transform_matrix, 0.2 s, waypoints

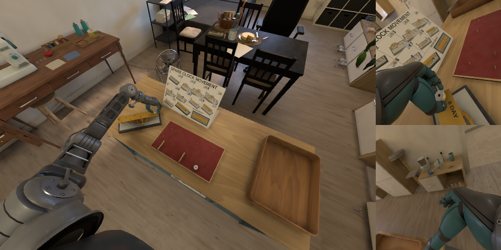R 255 -553 293, 78 25 -57, 9 -95 -29, 96, tips 15 -12 123, 21 106 124, 4 106 125, -13 107 122. L 514 541 92, -1 0 -100, -77 64 1, 26, tips 16 -26 124, 24 -66 125, 6 -67 125, -10 -42 56. Base. Head 36 59. Camera 215 40 787, 42 31 -85, 59 -81 0
right matrix: 0.617 0.094 0.781 0.255 -0.171 -0.953 0.249 -0.553 0.768 -0.287 -0.573 0.293; gripper: 0.096; thumb: 0.015 -0.012 0.123; index: 0.021 0.106 0.124; middle: 0.004 0.106 0.125; ring: -0.013 0.107 0.122
left matrix: -0.639 -0.769 -0.010 0.514 -0.769 0.639 0.002 0.541 0.005 0.009 -1.000 0.092; gripper: 0.026; thumb: 0.016 -0.026 0.124; index: 0.024 -0.066 0.125; middle: 0.006 -0.067 0.125; ring: -0.010 -0.042 0.056
base: 0.000 0.000 0.000
head: 0.629 1.024

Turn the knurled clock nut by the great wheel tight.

right matrix: 0.618 0.093 0.781 0.254 -0.171 -0.953 0.249 -0.553 0.768 -0.287 -0.573 0.293
left matrix: 0.092 -0.996 -0.003 0.514 -0.996 -0.092 -0.003 0.541 0.003 0.004 -1.000 0.092; gripper: 0.030; thumb: 0.016 -0.024 0.124; index: 0.024 -0.069 0.125; middle: 0.006 -0.069 0.125; ring: -0.010 -0.041 0.063
head: 0.628 1.024
